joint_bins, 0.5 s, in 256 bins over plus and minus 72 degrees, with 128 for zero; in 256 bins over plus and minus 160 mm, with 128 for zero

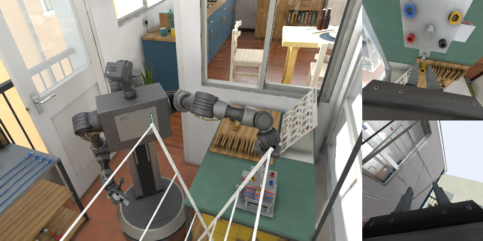R joints -33 -4 0 109 -21 47 116, 344 -174 785, 81 19 55, -31 -67 68, 50. L joints 120 -4 118 78 51 54 -42, 526 520 987, -28 29 -91, -72 -69 0, 18. Torso joints 624. Base. Camera 1220 -90 1862, -77 23 -59, 33 94 -6

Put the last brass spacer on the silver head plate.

128 128 128 128 128 128 128 116 127 128 128 128 128 127 128 1 128 128 128 128
